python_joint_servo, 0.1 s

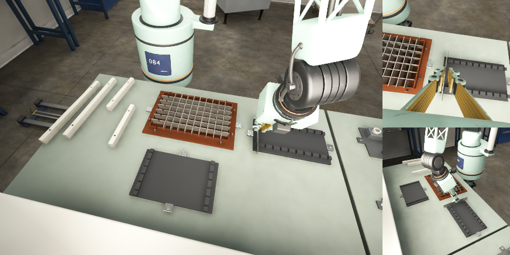R joints -40 47 108 22 46 22, 454 480 61, -42 0 -91, 0 100 0, 13. Torso joints 198. Camera 909 310 581, -60 -10 -79, -20 98 3
arm.servo_j([-0.702, 0.820, 1.892, 0.389, 0.810, 0.382])
arm.gripper.move(0.013)
torso.move(0.198)

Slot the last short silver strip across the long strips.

arm.servo_j([-0.702, 0.831, 1.894, 0.393, 0.797, 0.374])
